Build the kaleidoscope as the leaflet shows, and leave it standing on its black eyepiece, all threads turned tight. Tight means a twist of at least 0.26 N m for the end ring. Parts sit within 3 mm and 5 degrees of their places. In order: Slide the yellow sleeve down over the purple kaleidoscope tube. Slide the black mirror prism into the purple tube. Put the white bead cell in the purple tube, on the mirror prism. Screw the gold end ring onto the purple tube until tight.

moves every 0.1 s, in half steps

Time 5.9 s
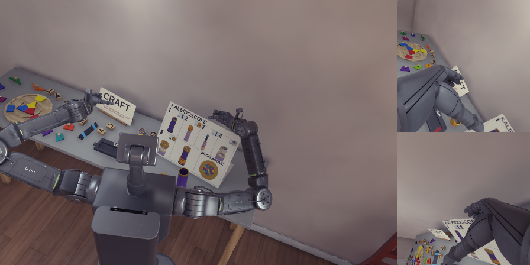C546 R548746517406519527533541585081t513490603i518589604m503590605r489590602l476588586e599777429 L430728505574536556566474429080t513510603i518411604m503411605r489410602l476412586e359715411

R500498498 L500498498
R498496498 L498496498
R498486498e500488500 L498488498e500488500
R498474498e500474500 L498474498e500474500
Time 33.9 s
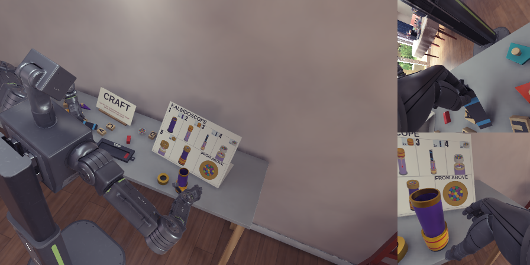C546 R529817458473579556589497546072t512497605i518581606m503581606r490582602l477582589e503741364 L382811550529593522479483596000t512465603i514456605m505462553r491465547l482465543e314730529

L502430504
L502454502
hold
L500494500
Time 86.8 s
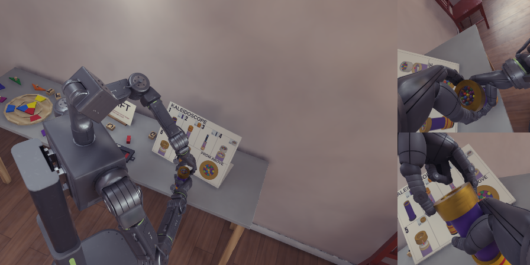C546 R519816480458526587589496545011t513517603i517544603m504536600r491542601l480553592e496784364 L522800473472596500404472504053t511494604i519427605m505429605r492465548l482466543e460718518

L496500492496636498500e496516504
L496500492496636498500e498530498
L494500494496638498500e502544492
L492500494496638500500
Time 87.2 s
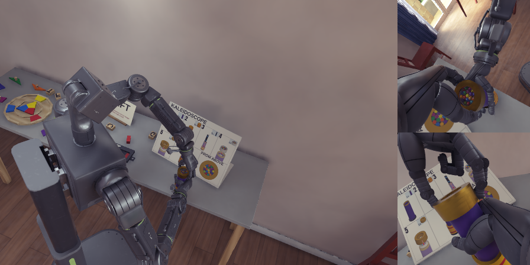C546 R519816480458526587589496545011t514517603i517544603m504536600r491542601l480553592e496784364 L523800473482597519437474573053t511494604i519427605m505429605r491465547l482465542e459721518

L488500494498638500500
L488500496498636500500
L488500498498626500500e532518459
L490500500498612502500t502489500i500509500m501506500r500499500e534502457
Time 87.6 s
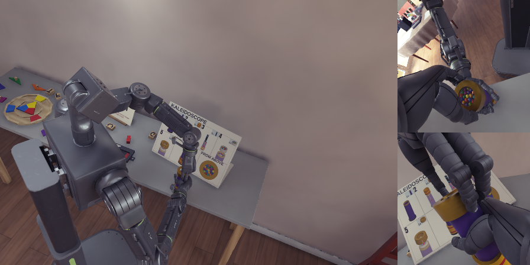C546 R519816480458526587589495545011t513517603i517544603m504536600r491542601l480553592e496784364 L522800472502597524508476597053t511494604i519427605m505429605r491465547l482465542e463728513

L492500500500582502500t501496500i500504500m500502500
L492500500502554502500t499500500i500499500m500499500r500501500
L494498500502520502500t499500500i500498500m500498500r500501500
L496498500502492502500t498501500i500498500m501498500
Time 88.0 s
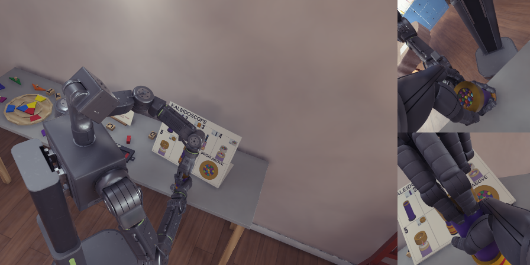C546 R519816480458526587589496545011t514517603i517545603m504536600r491542601l480553592e496784364 L522800472511597521544476587057t511497605i519426605m504427605r491465547l482465542e466728509

L500498500502456502500t499501500i500497500m501498500
L502498500502424502500t500504500i500495500m500494500r500500501l500500501e481490525
L502498500502394502500t501504500i500496500m500495500r500500503l501502502
L504498502502372502500t502502500r500501503l500502504e475470537
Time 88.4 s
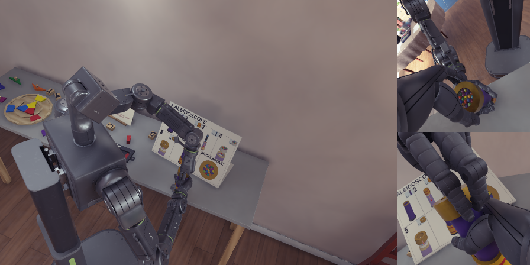C546 R519816480457526587589496545011t514517603i517545603m504536600r491542601l480553592e497784364 L522800472501597525509475596066t511500605i519421605m505422605r491465548l482465543e464727513

L504500502502360502500i501500500r500501506l500501503
L504498504502356500500l500501505
L502498504500354500500
L502498504500354500500r500500502e496458508
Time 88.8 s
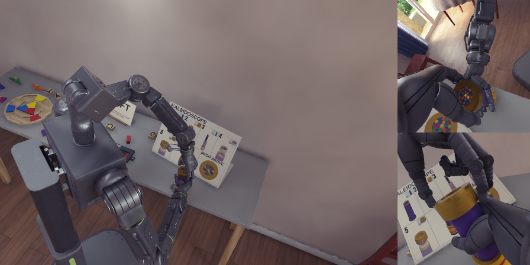C546 R519816480457526587589496545011t514517603i517545603m504536600r491542601l480553592e497784364 L522800473481596519435473571066t512500605i520421605m505421605r491466554l482467549e460719518

L500498504500354502500e500482502
Re502502500 L500500504500354502500e498512502
L500498506500352500500
L500498506502352500500
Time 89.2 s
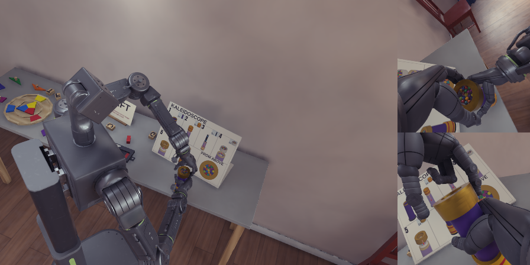C546 R519816480457526587589496545011t514517603i517545603m504536600r491542601l480553592e497784364 L522800473472596497404472497066t512500605i520421605m505421605r491466555l482468549e460718518

L498500506502352500500e525518471
L496500504504354502500e536506459
L494500504504354502500e544484450
L492500504504354504500e552460436
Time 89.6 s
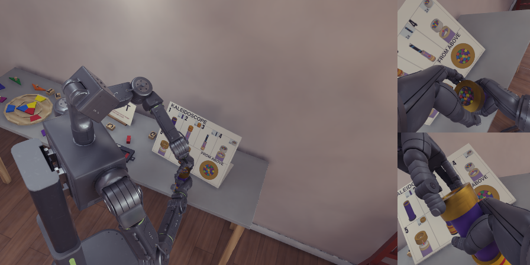C546 R519816480457526587589496545011t514517603i517545603m504536600r491542601l480553592e497784364 L522800473483596477441472424066t512500605i520421605m505421605r491466555l482468549e465719513

Rt500522496m500498499l486496499 L492498502504352504500e551460432
L492496500504354504500e538488443
L492498498504364504500e528502453
L492500498502382504500t500498500i500502500m501502500e521506463
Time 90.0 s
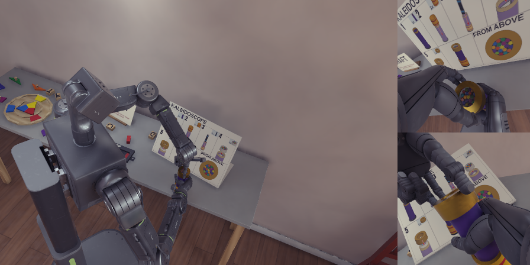C546 R519816480457526587589496545012t514516603i517545603m505536600r491542601l480553592e497784364 L521800473504596473519473406066t512500605i520421605m505421605r491466555l482468549e472715503

Rt499523495m499502502 L494498498502412502500t500492500i500508500m501505500e517494469
L496500498502442502500t500490500i500505500m500505500
Rt500523495m499498499 L498498500500470500500t500501500i500505500m500505500
Rt499523495m500500499 L498500500i499500500m500505500
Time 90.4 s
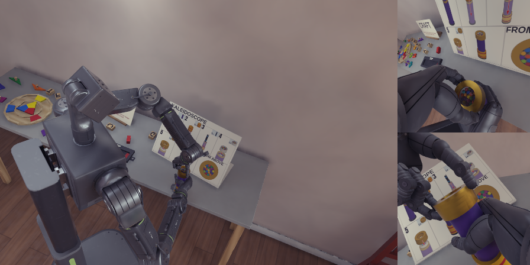C546 R519816480457526586589496545012t514517603i517545603m504537601r491542601l480553592e497783364 L521800473514596478557474422057t511496604i520427605m505426605r491466555l482468549e474715499

Rt500523495m500498498 L498498502500496500500t502500500m500502500
Lt502492500i500502500m500501500
Lt501485500i500506500m500504500r500500498l501499498
L498500500500504500500t501481499i500509500m500507499
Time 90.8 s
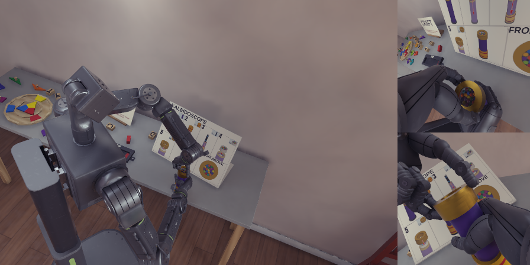C546 R519816480457526586589496545012t514517603i517545603m503537600r491542601l480553592e497783364 L521800473514597478558474423055t512496604i520427605m505428605r491466555l482467549e474715499

L498500502500522500500t501481499m500508499r500500497
L500500502498546498500t502480498i499510499m500509498l500500498e493504514
L502500504498564498500i499511499r500500498e487510524
L502502502498572498500t500480498r500500498l500500498
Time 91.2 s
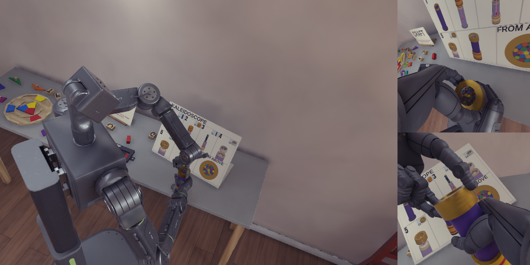C546 R519816480457526587589496545012t514517603i517545603m503537600r491542601l480553592e497784364 L521800473509596475541473413053t515495605i519428605m505430605r492466552l482467546e473715501

Rt498522495i500492497 L502500502498574498500t498480498m500507499r500500498
L504500502498574498500t496480498r500500498l501499498e491486516
L504500502498574498500t494480498r500500498
L504500502500572498500t492480498r500499498l500499498
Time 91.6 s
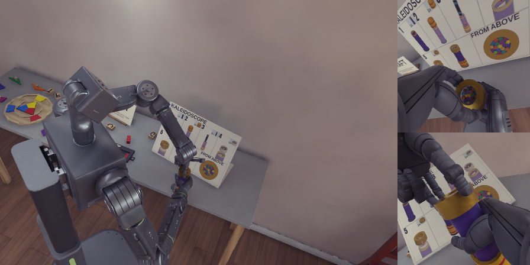C546 R519816480458526587589497545011t515517603i518545603m503537600r491542601l480553592e497784364 L521800473498596472501472404051t516494605i518428605m504432605r492466550l482466544e471714504

Rt497522495i499494498 L504500500500552498500
L504500498498530498500
Lt498484498i503512500m502503500r500499499l500499499
Ri500491498m501498499
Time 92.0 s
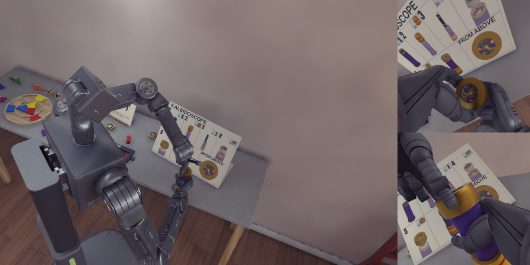C546 R520816480457526587589497545011t515518603i517547603m503537601r490542601l479553592e498783364 L521800473492596474479473406047t511491604i518428605m504434604r492465548l482465543e470713505

L502500498
Rt496520496i500490497r500497499 L502500498498504498500t499483498i501514499m502504499r500499499
L504500498498524498500t499479497i500515499m502505499e500490500
L504500498498546498500
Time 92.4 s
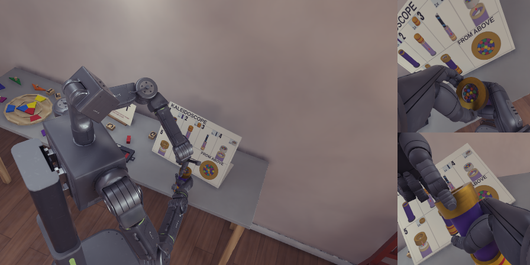C546 R520816480457526587589497545012t515518603i518548604m504537600r490542601l479553592e498783364 L521800474492596474476473407046t511491605i519428605m504435604r492464547l482465542e470712506

Rt500524493i499486494m500501501r500498499l498493499 L506500496498564498500
L506498494496570498500i500515498e479512531
L506500494496572498500t503483497i501515498m501504499e475528537
L506500494496572498500e471532537
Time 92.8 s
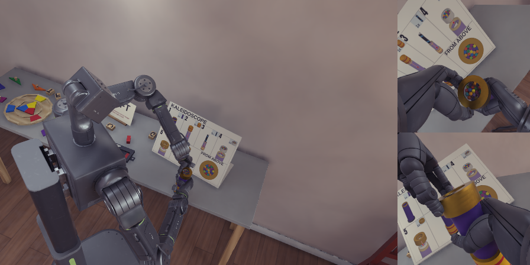C546 R520816479457525587589498545009t517520602i516545603m504538601r490543601l479553592e498783363 L521800474483596479443472422037t507484604i517431605m505438604r492464547l482465542e467713510

Rt498520495l498494499 L506500494496574498500t505487498e471534537
Re492502508 L506498490496570498500t505488498m500501500
L504500488496552498500t505491499e483522519
Re494498512 L504498488496530498500t505489498i503508500
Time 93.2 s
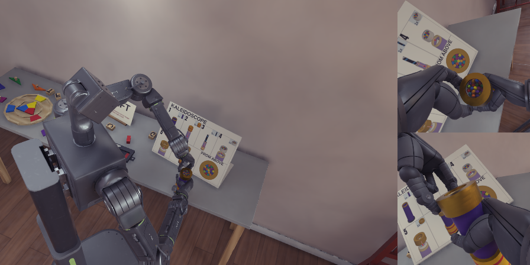C546 R520816479457525587589497545009t517520602i516545603m504538601r490543602l480553592e498784363 L521800475476596486418472449030t510480604i516434605m505440603r492464547l482465542e463716515

L502500488
hold
hold
L503500486496526500500i503508499
